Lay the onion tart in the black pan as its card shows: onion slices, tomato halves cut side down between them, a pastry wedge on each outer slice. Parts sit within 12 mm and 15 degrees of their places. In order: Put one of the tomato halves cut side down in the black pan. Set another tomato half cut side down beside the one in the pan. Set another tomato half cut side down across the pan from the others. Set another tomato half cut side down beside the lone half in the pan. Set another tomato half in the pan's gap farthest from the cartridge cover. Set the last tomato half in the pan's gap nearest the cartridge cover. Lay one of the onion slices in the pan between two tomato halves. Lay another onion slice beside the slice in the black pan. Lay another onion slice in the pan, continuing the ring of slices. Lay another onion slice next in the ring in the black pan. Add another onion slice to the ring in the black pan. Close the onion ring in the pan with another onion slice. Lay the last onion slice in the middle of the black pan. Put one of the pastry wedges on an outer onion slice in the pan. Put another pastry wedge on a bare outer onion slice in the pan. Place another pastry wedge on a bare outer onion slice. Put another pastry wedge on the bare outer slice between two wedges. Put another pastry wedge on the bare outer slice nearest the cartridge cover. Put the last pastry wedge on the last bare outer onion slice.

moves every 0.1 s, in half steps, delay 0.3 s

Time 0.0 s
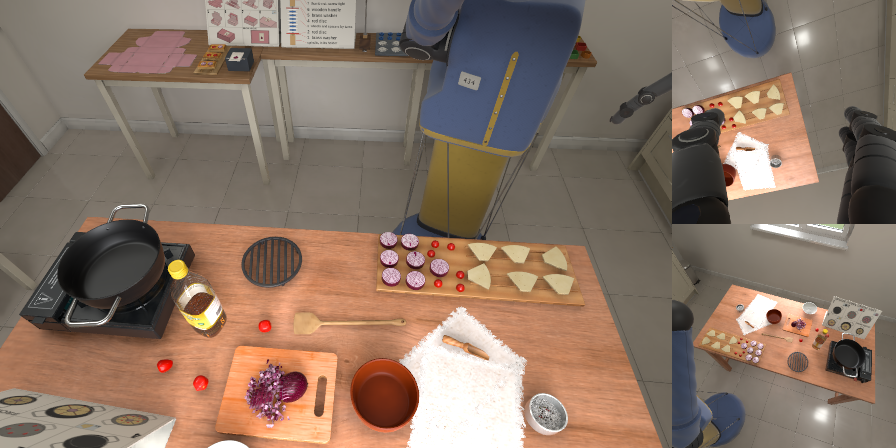C550 R668625422500600501591500458152t500408677i515590678m485590678e569541472

R501498503
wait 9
R501496503
R501488503e498492499
R501476503e499480497
R501466503e497470496
R501458503e499462497
R501450503e500456500
R500444504e503454504
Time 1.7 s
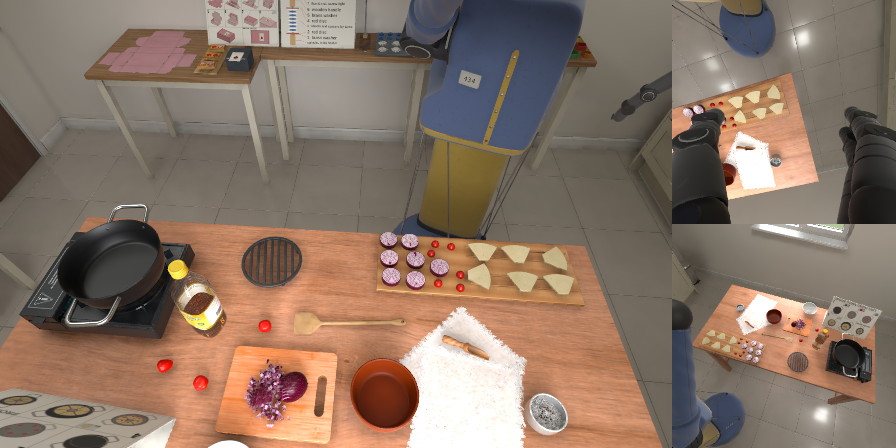C550 R668622422500600501591500458152t500408677i515590678m485590678e569537472

R500448504e501456503
R501456503e500460500
R501460503e499462497
R501460503e499462497
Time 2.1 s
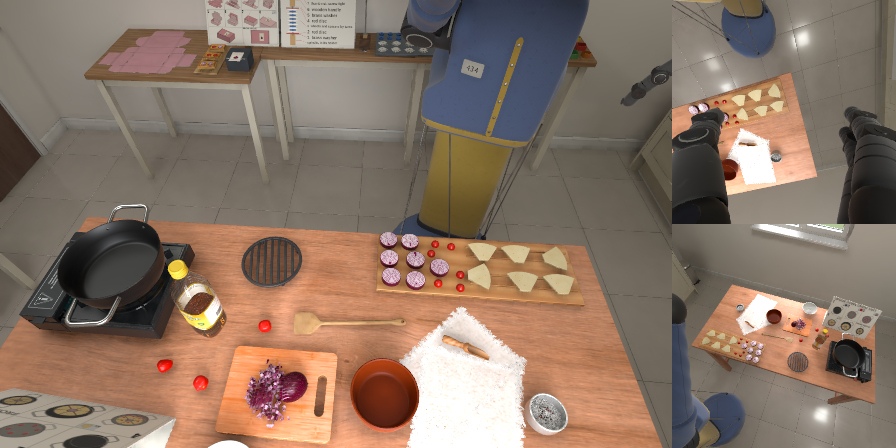C550 R668611422500600501591500458152t500408677i515590678m485590678e570527473

R501456503e499460497
R501454503e499460497
R501458503e499462497
R501458503e500462500
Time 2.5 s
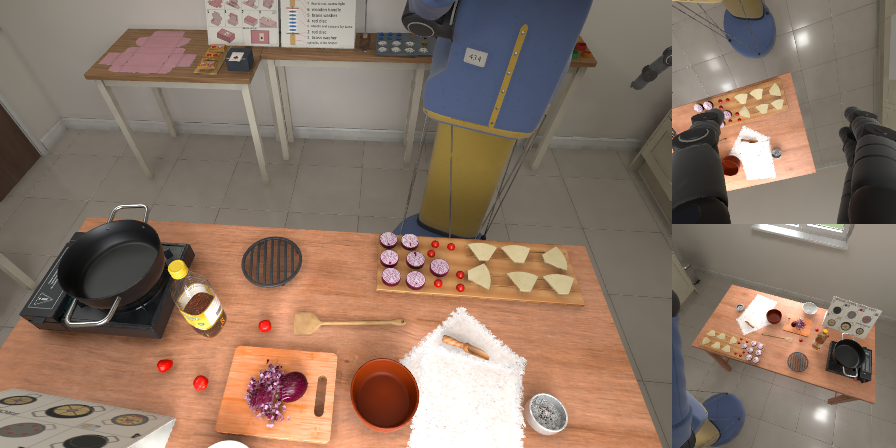C550 R668602422500600501591500458152t500408677i515590678m485590678e570518473

R501458503e498462499
R501460503e497462496
R501456503e499460497
R501456503e499460497
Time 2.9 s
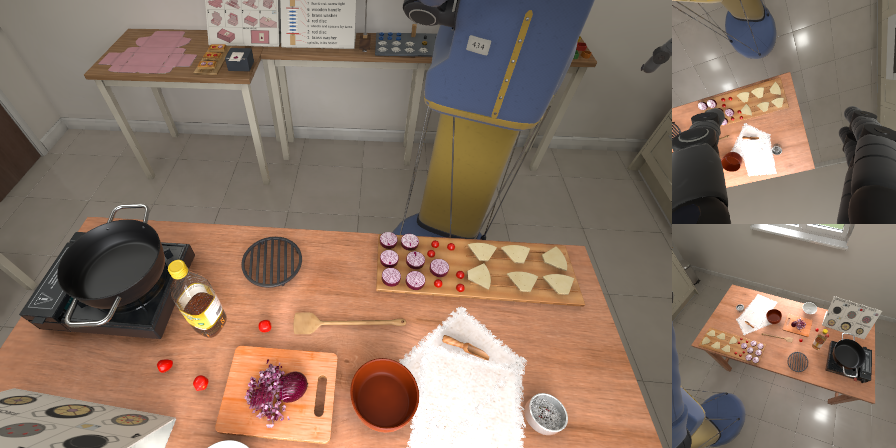C550 R668593422500600501591500458152t500408677i515590678m485590678e570509473

R500454504e499460497
R500458504e497462496
R501458503e499460497
R501456503e501460498
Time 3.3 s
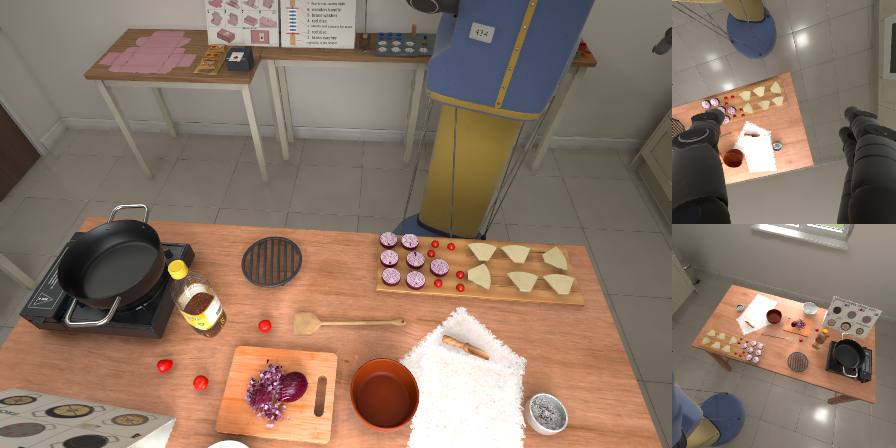C550 R668584422500600501591500458152t500408677i515590678m485590678e570500473

R501458503e499462497
R501464503e497464496
R501472503e495468493
R501480503e495478493
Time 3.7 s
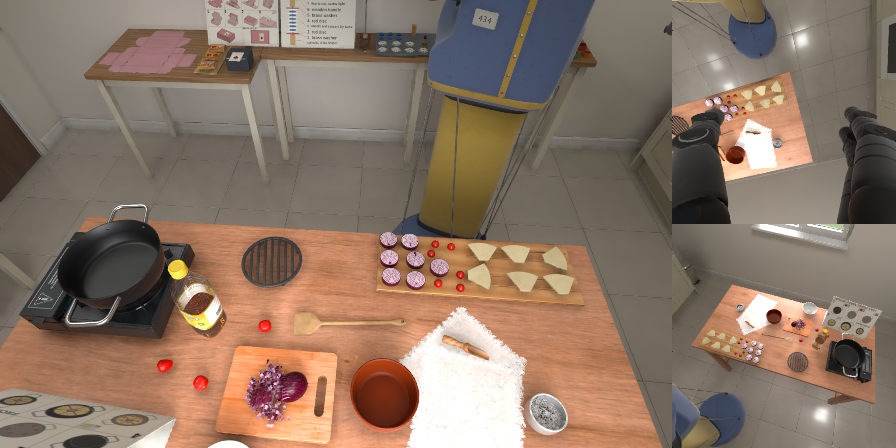C550 R668575422500600501591500458152t500408677i515590678m485590678e570491473

hold
R500496504
hold
hold
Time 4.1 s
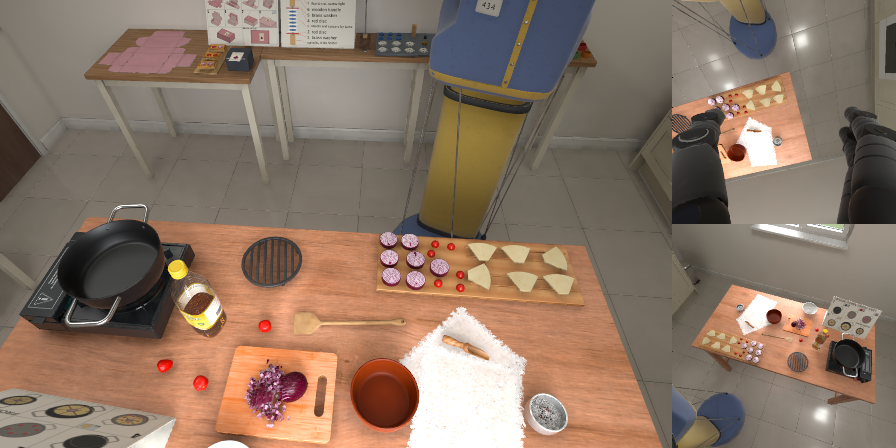C550 R668570422500600501591500458152t500408677i515590678m485590678e569486472

hold
B501499501
R501498503 B505494508
B514483521
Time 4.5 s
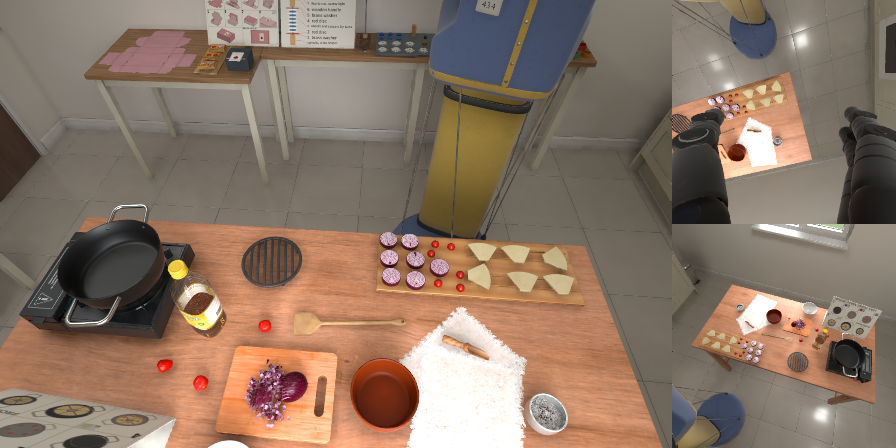C550 R668570422500600501591500458152t500408677i515590678m485590678e569486472

B524472534
B532464545
B536460552
B537459553
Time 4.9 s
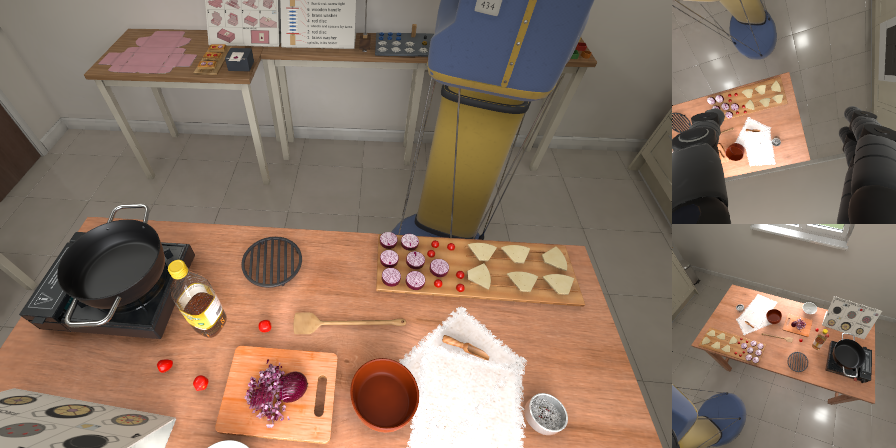C550 R669570423499600501593501462152t500408677i515590678m485590678e565486467

B535461550
B530467542
B521476530
B511487516
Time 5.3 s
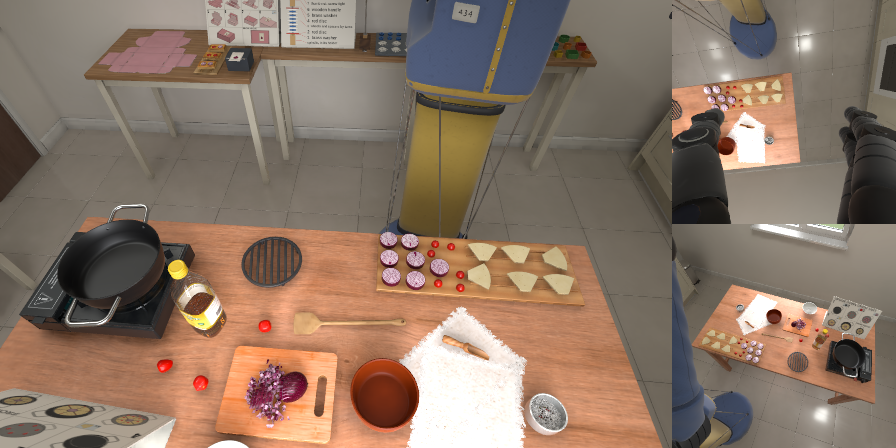C550 R665570423500600501597500477152t500408677i515590678m485590678e559486451

hold
hold
hold
hold
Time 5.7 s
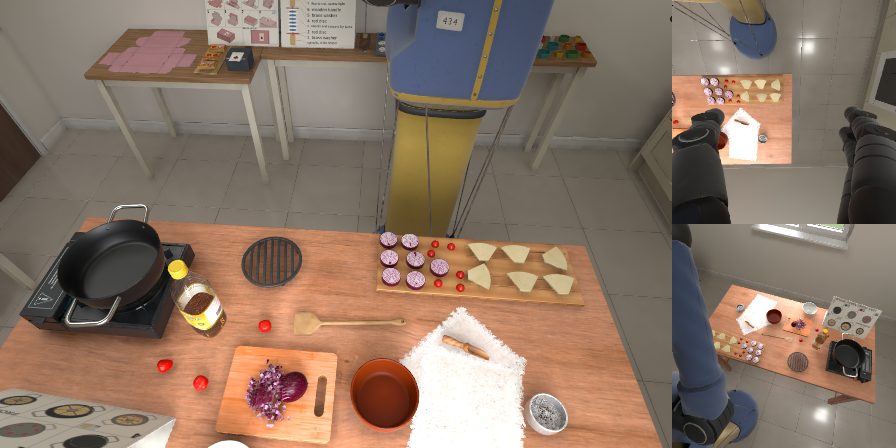C550 R665570423500600501599500484152t500408677i515590678m485590678e558486446

hold
hold
hold
hold
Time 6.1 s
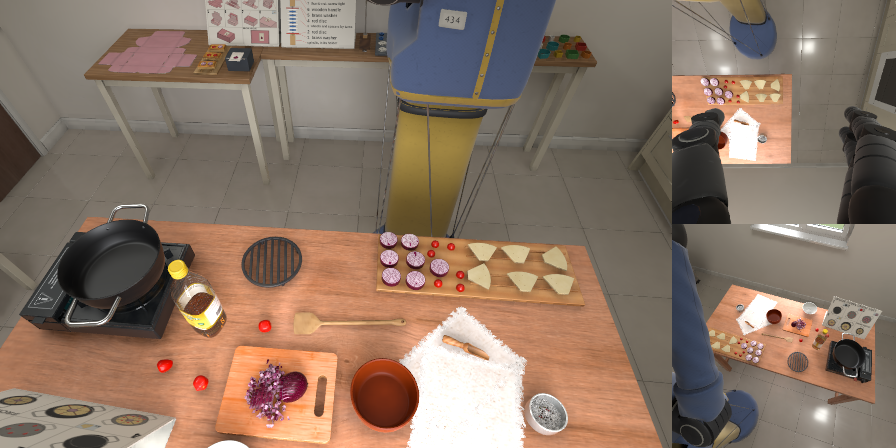C550 R666570424500600501599500484152t500408677i515590678m485590678e557486445

R488510500t500501500i500499500m500499500e484494500
R472524493t500510500i500490500m500490500e467488502
R458536488t500512500i500488500m500488500e454484504
R450544486t500510499i500489499m500489499e450482509
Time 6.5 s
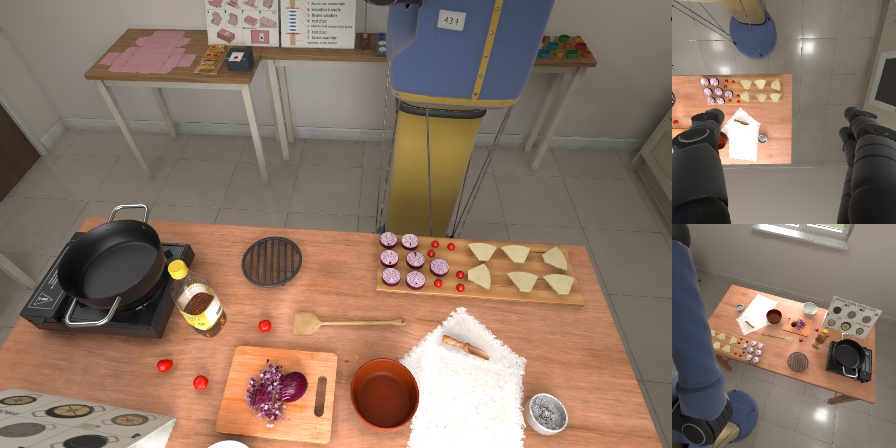C550 R666570424500600501599500484152t500408677i515590678m485590678e556485446

R446546486501498498500t500508499i500490499m500490499e448488503
R448550487t500507500i500489500m500489500e447504484
R452552487t500506500i500488500m500488500
R455552487498498499500t500506500i500488500m500488500
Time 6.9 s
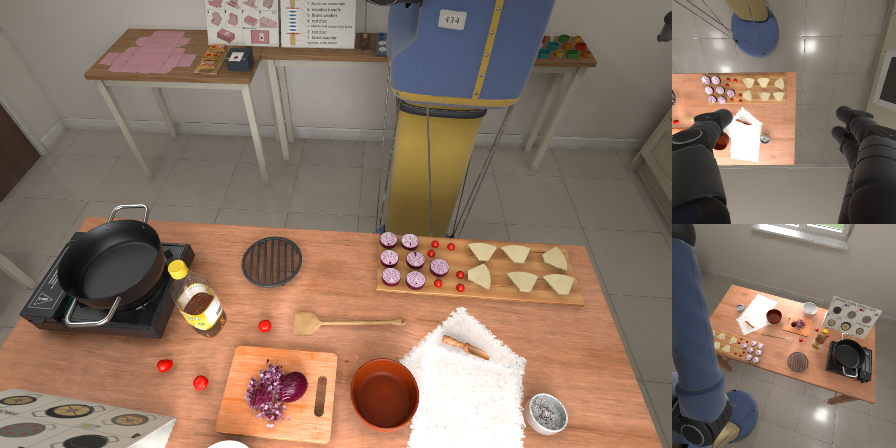C550 R656579420499600501599501484132t500421677i515576678m485576678e547482447

R455554487t500507500i500488500m500488500
R456554489t500508500i500488500m500488500
R457554490t500509500i500488500m500488500
R458554488499498502500t500509500i500488496m500488496e466524474
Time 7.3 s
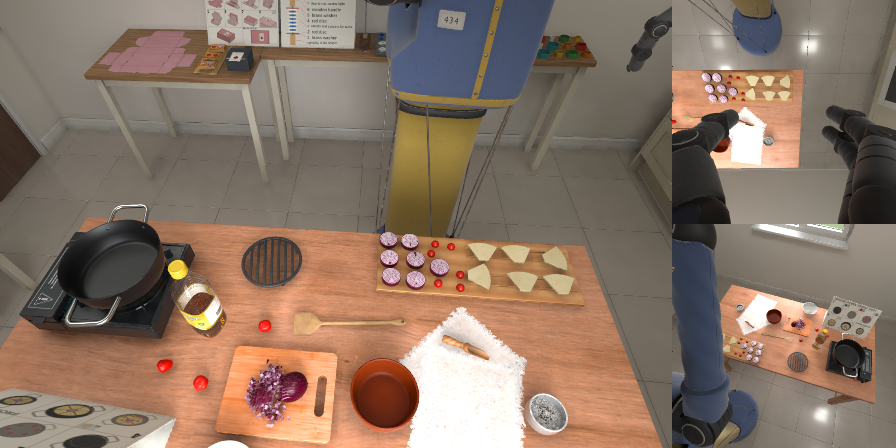C550 R646591417500600501599500486109t500430677i515561678m485561678e536486441

R458556488t500509500i500488490m500488490e470524476
R460558489t500510500i500487483m500487483e466528474
R462558490500498500500t500509500i500488487m500488487e467532473
R463558489t500511494i500489493m500489493e469532474
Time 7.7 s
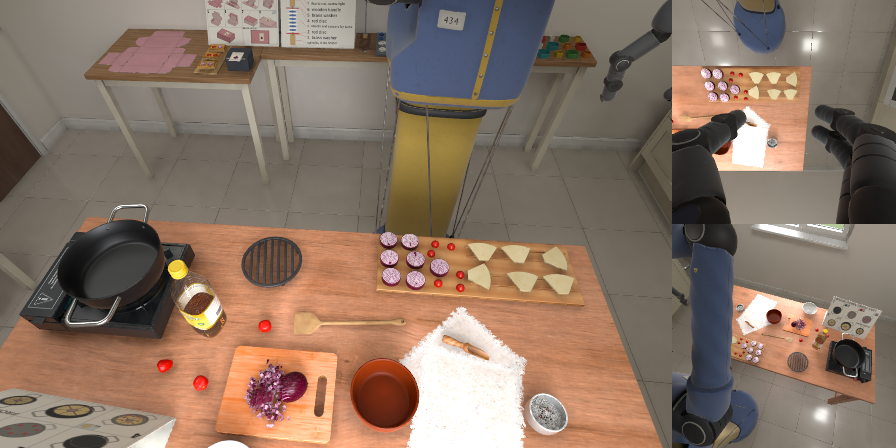C550 R635605413500600501599500487078t500442677i515543673m485543673e528492435

R463558489t500512488i500490498m500490498e471532475
R462560490t500512484i500494499m500494499e470536472
R464560491498498499500t500512488i500496500m500496500e467550464
R465562490t500509494e469552465
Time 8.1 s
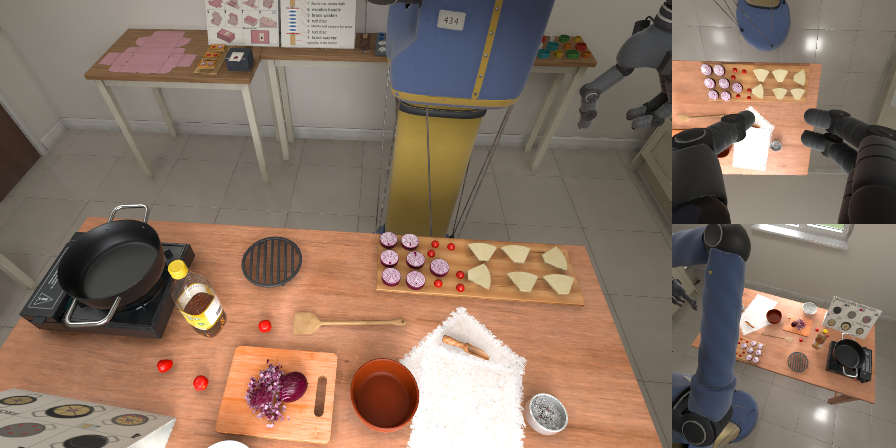C550 R627617411500600501599500488053t500454673i515530661m485530661e522498429

R467560489499498502500t500507498i500499500m500499500
R468560492t500505500
R468562492t500496501i500499499m500499499
R468562492498498499500t500503500i500500499m500500499
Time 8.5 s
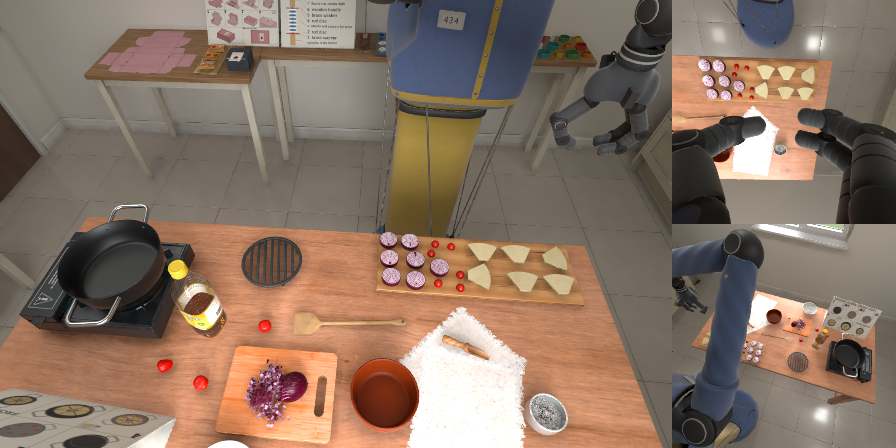C550 R619630408500600501599500489033t500469659i515525660m485525660e515507423

R466562491e476536482
R468562492i500501500m500501500e480536482
R470562493e483538481
R472564493499498502500
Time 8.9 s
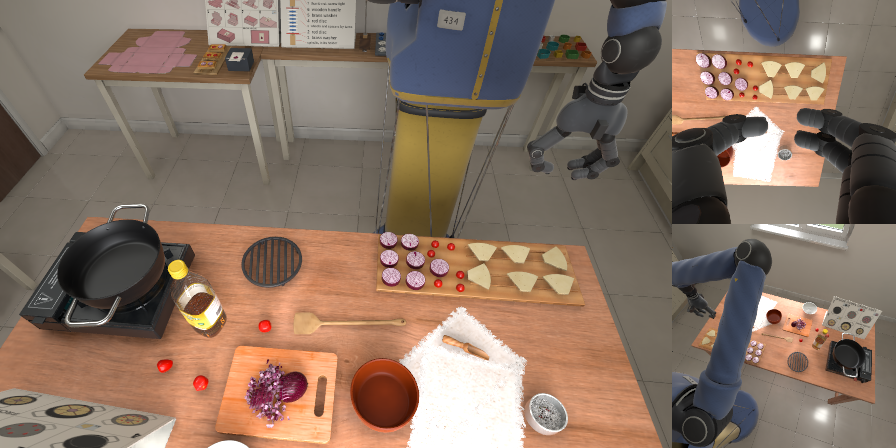C550 R611644405500600500600500490030t500471659i515524660m485524660e510516418

R473562492
R471564491500498500500
R471564491e477544483
R470566493e484542484
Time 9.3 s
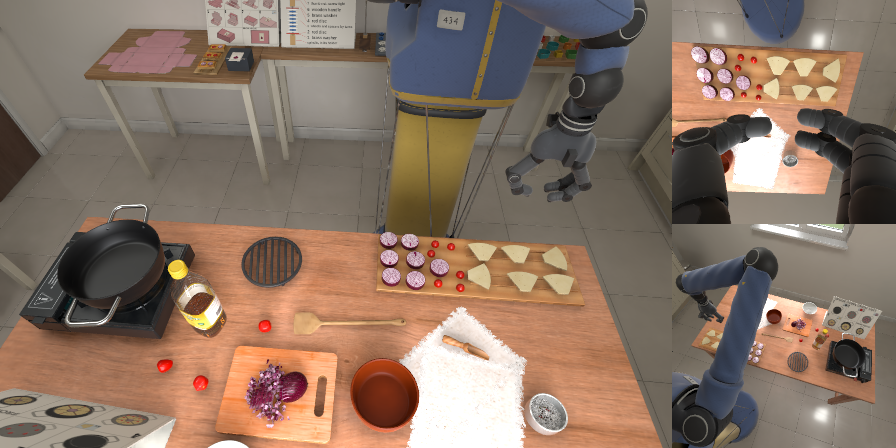C550 R604659403500600500600500491028t500474659i515525660m485525660e507524414

R473562494e485542485
R474564493497498501500
R474564493
R474564493
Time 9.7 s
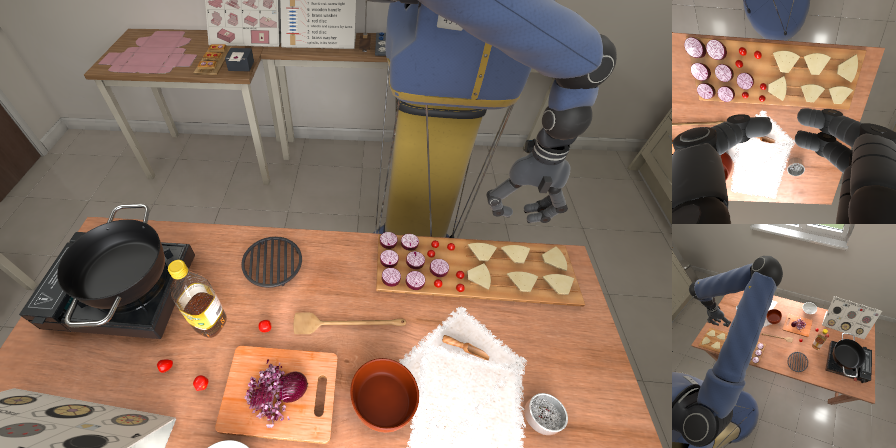C550 R597673401500600501600500492028t500474659i515525660m485525660e503533410

R474562493e482546488
R476558494500498500500e485540490
R481546497e489532491
R490528497
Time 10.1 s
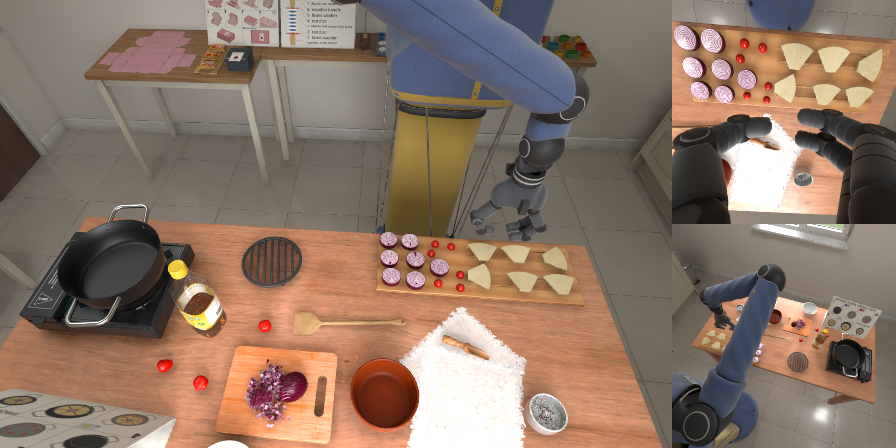C550 R591688399500600500600500493028t500474659i515525660m485525660e500543407

R497512501
hold
hold
R504498502
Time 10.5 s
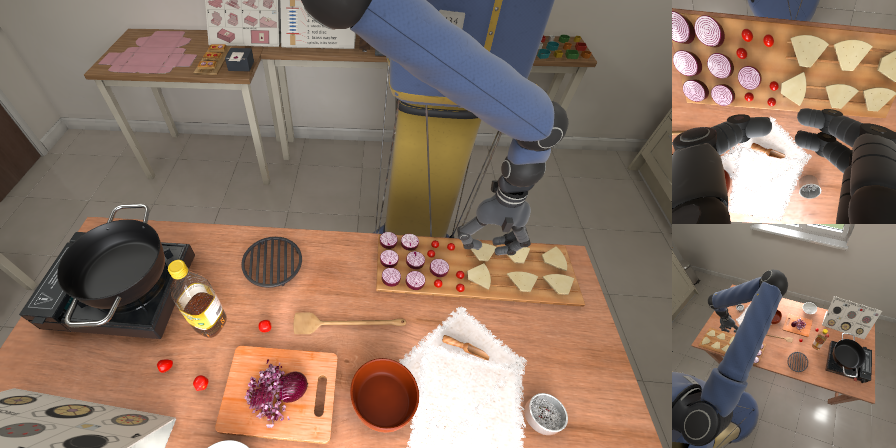C550 R587697397500600500600500493028t500474659i515525660m485525660e499548406

hold
hold
hold
hold
hold
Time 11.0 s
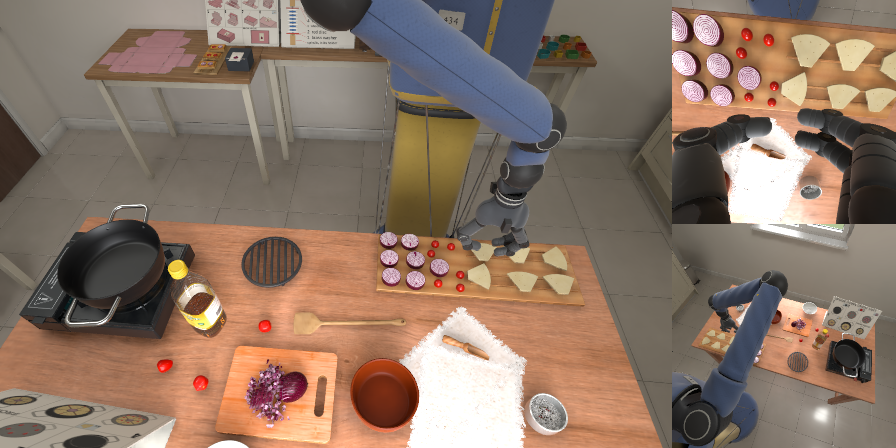C550 R587697397500600500600500494028t500474659i515525660m485525660e499548406

R505496503
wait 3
R487510502498512499500
R474526502498524499500
R462538499500534500500
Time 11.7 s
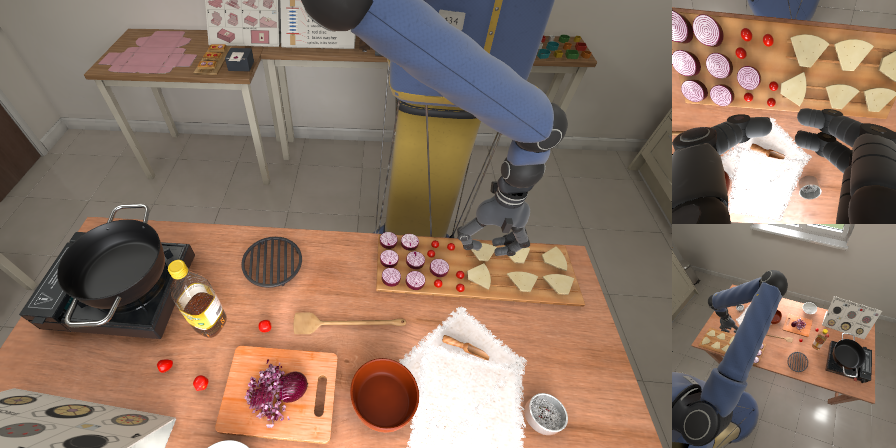C550 R587697398500600500600500494028t500474659i515525660m485525660e499548406

R456544496500540500500e459542500
R455548498500544500500e456546501
R456548501500546500500e458550502
R459550500500548500500e455552503
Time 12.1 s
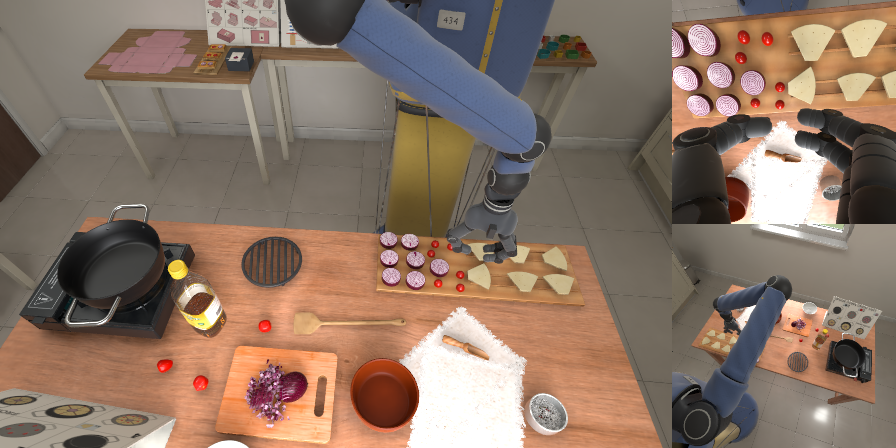C550 R580705397500600500596500470028t500474659i515525660m485525660e491555406

R459550500498546499500e456554505
R459552500497544501500e460554506
R462550499499542502500e468552505
R473538499500536500500e469542506
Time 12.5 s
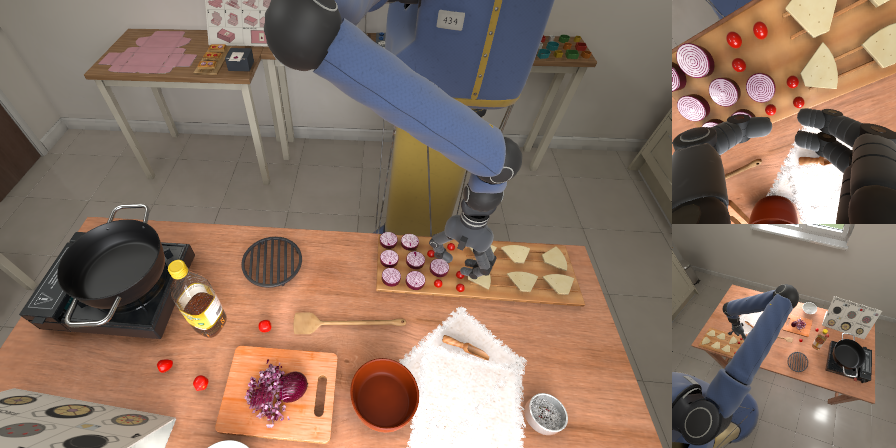C550 R570716396501600500579500439028t500474659i515525660m485525660e482566406

R484524500498528499500e474530506
R495510502500516500500
R501502503
hold
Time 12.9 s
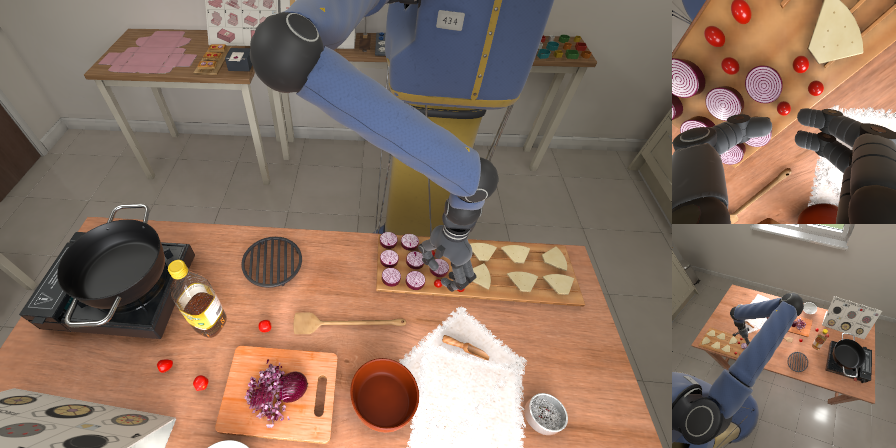C550 R563725396500600500560500420028t500474659i515525660m485525660e476574407

hold
hold
R503514499
R503528499497500501500
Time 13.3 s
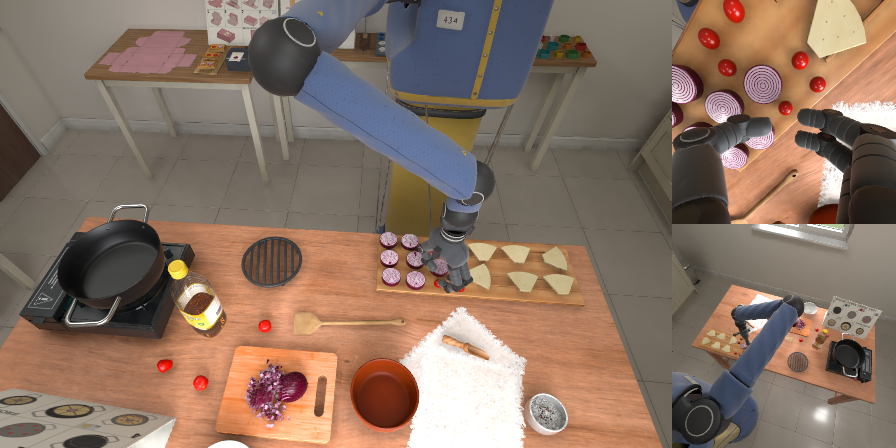C550 R563725396500600500558500418028t500474659i515525660m485525660e476575407

R503534499e496550500
R503534499e485564503
R502532501e486552504
R502526501
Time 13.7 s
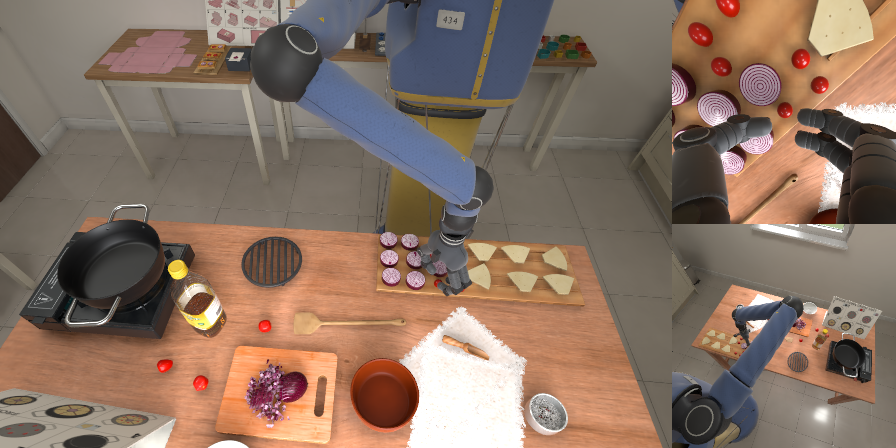C550 R563730395500600499558499418028t500474659i515525660m485525660e476580407

R503518504
R503508504
R502504501
Ri500500501
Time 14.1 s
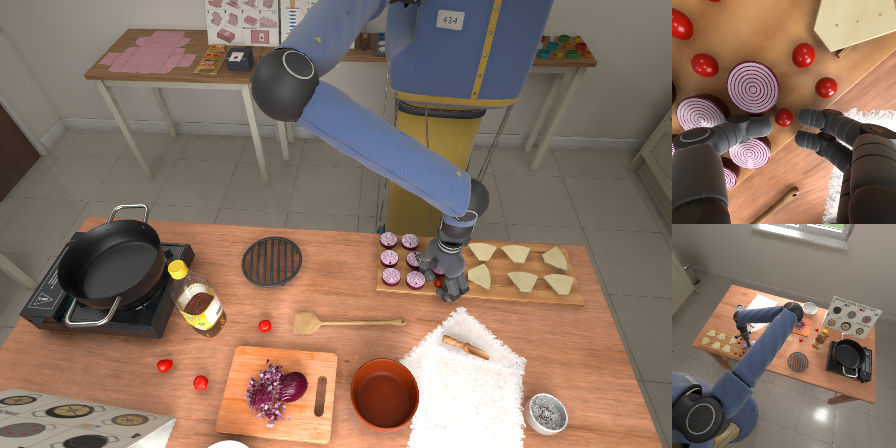C550 R563737395500600499558500418028t500474658i515525660m485525660e475588407

Rt500499501
Rt500501500i500499500m500498500
Rt500504499i500497499m500497499
Ri500496499m500496499
Ri500497500
R504498502
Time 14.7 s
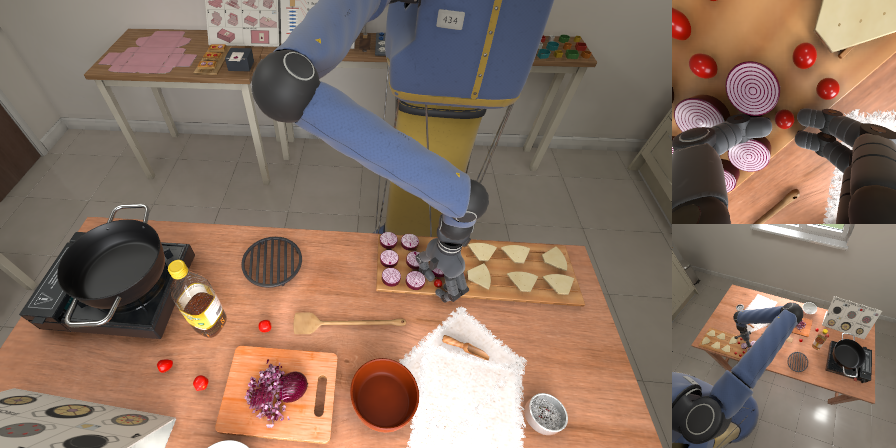C550 R563737395500600499558499418027t500475658i515524659m485524659e475589407

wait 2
Rt500501501
hold
Ri500499501m500499501
R502498501t500501500
hold
Rt500501500i500498500m500498500
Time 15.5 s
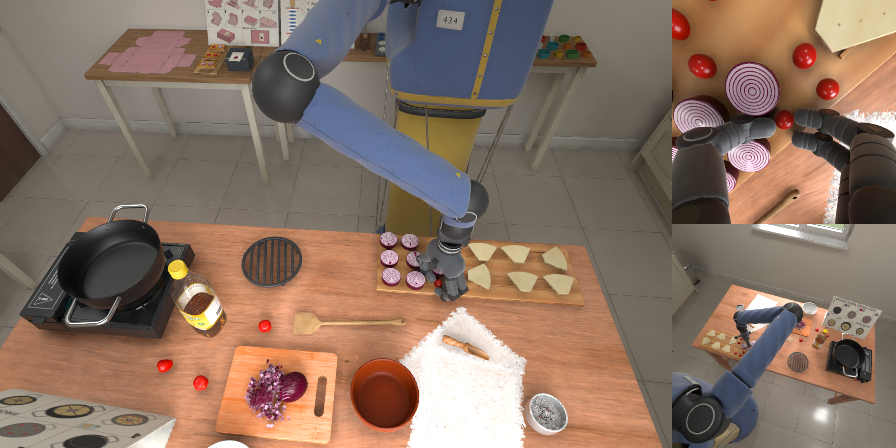C550 R563737395500600499558499418019t500479657i515521659m485520659e475589407

Rt500501500
hold
Rt500502500i500499500m500499500
hold
Ri500498500m500499500
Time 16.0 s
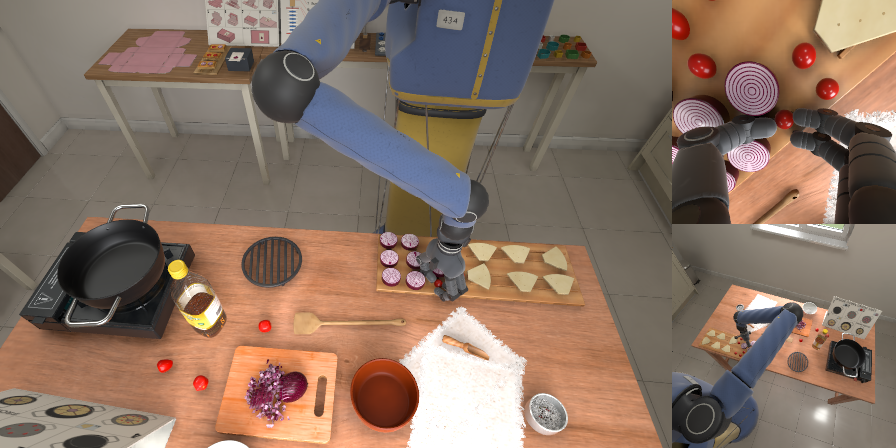C550 R563737395500600499558499418016t500480657i515519659m485518659e475588407

R502496501
Rm500499500
Rt500502500
Ri500497499m500499500
hold
Rt500502499m500499500
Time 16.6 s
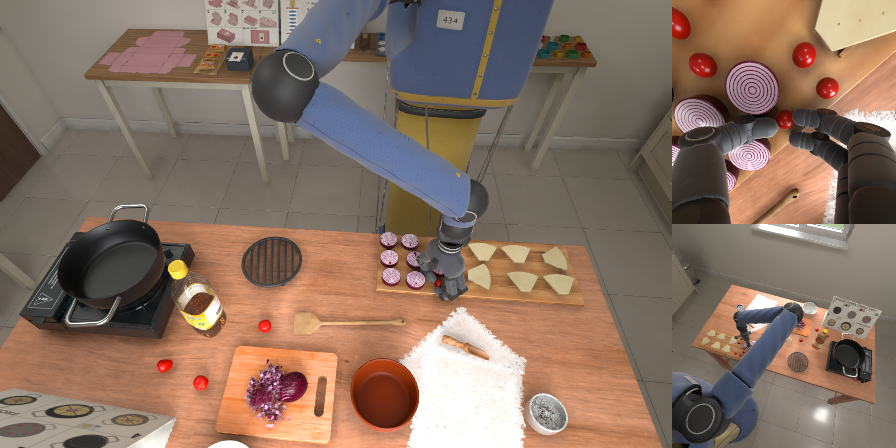C550 R563737395500600499558499418015t500481658i515519660m485517659e475588407

hold
hold
R504494502
R504488502
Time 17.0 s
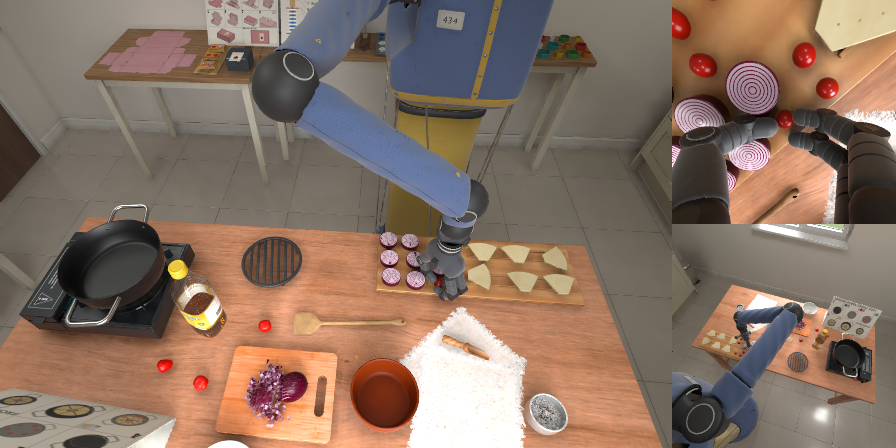C550 R563736395500600499558499418014t500481658i515519660m485516659e475588407

R503478504
R501470503
R495456502502500501500
R482446504502498501500e475460512
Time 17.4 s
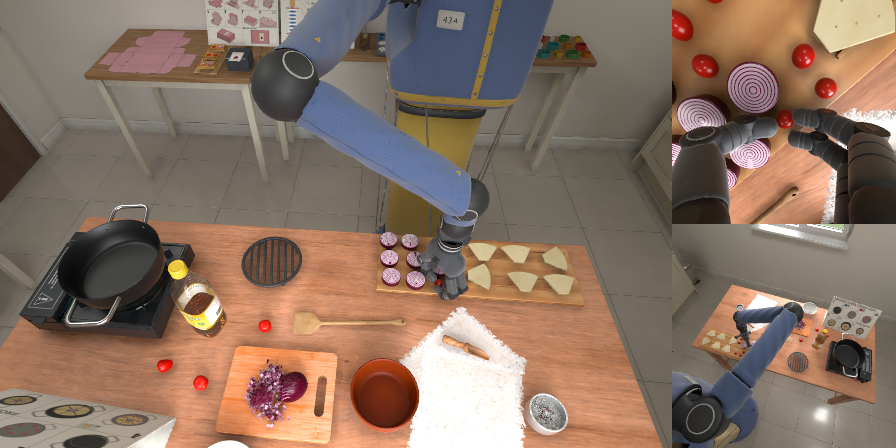C550 R563734395500600499558499418014t500481658i515519660m485516659e474587408

R451446505503496499500e447454526
R420454508503496499500e418460541
R401458509503496499500e408462550
R401466509503496499500e411468554
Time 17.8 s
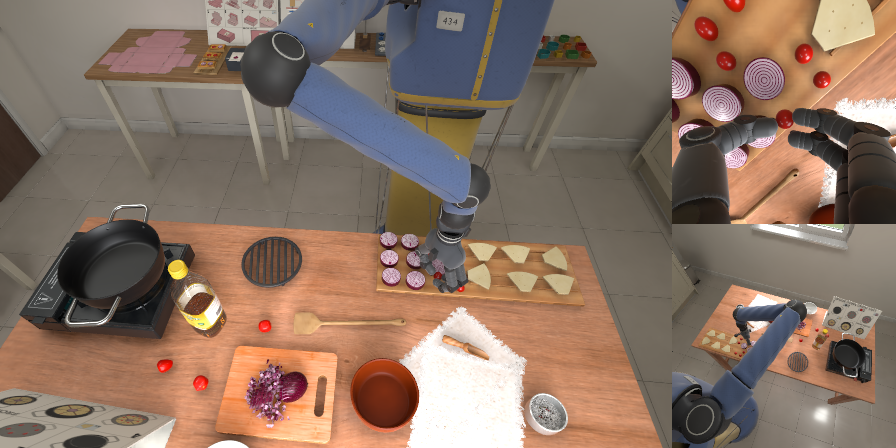C550 R558724396500600500559500419014t500481658i515519660m485516659e468579411

R402468508503496499500e416472557
R401468509504496500500e416474561
R399468508504496500500e419474565
R399470508502496501500e421476568
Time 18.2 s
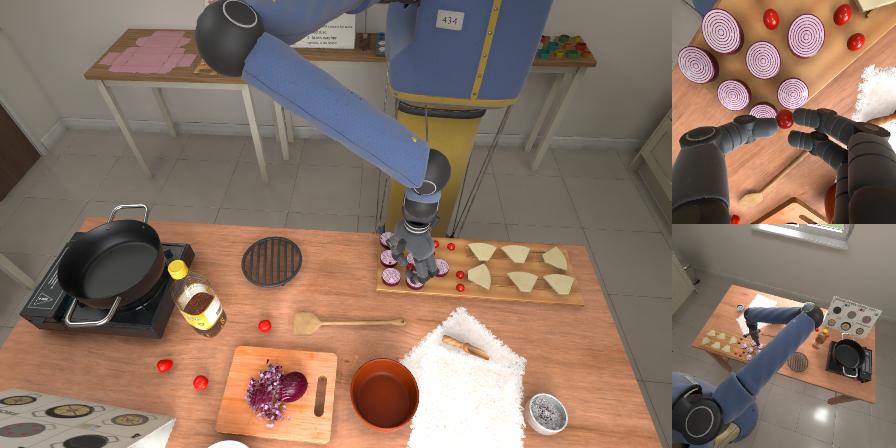C550 R536717397502600501562500421014t500481658i515519660m485516659e448571422

R401472509502494501500e416500574
R399470508503494499500e411516583
R398472510504496500500
R398472510504496500500
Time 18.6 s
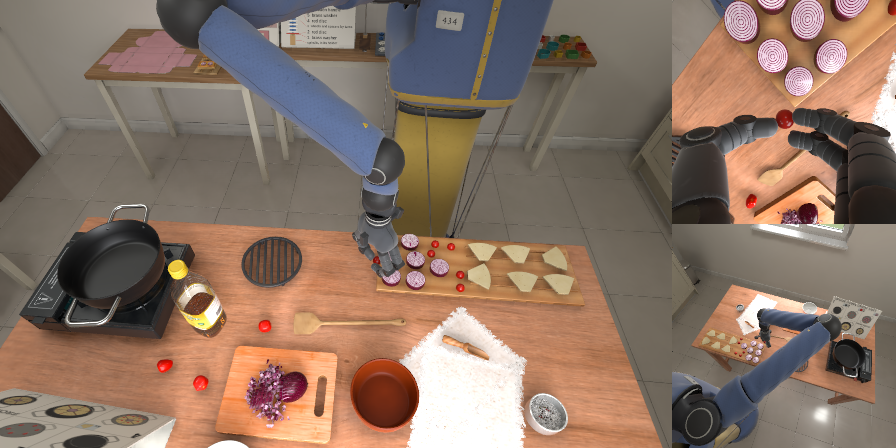C550 R514710398502600503565501424014t500481658i515519660m485516659e430566438

R399472508503494499500e446486573
R402472508503494499500e444504577
R400470507503494499500e441522582
R398474510504494500500e449514577
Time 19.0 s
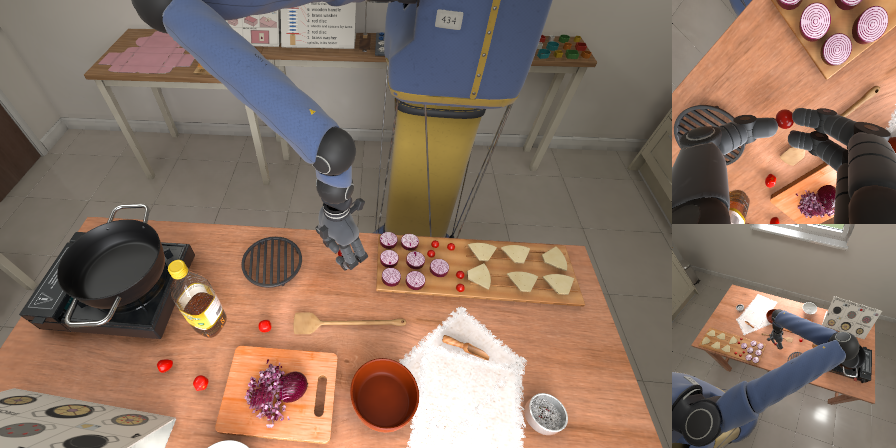C550 R491705400504600505568501426014t500481658i515519660m485516659e414566455

R398474510504494502500e462498566
R401474509504494500500e470492559
R402472508503494499500e473494558
R401472509503494499500e474498556
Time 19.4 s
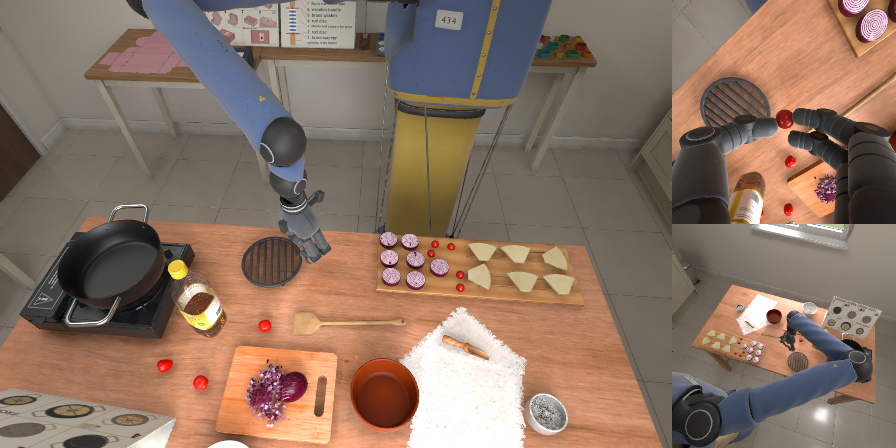C550 R468699401505600507571502430014t500481658i515519660m485516659e403567472

R399472508503494499500e481494547
R398474510504494502500
R398474510504494502500
R400472507503494499500
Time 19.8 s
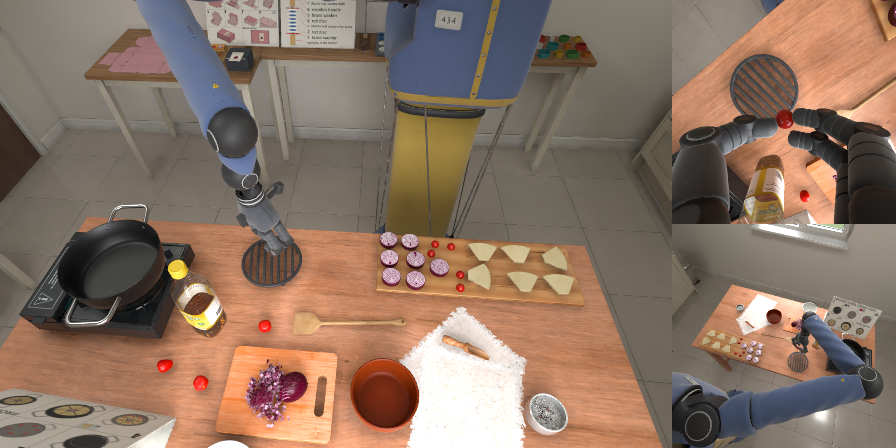C550 R446694402506599509574501433014t500481658i515519660m485516659e397566485

R401472509503496499500e491498525
R398472510503496499500e495494518
R401474509502494501500e497494514
R399474508502494501500e499498506
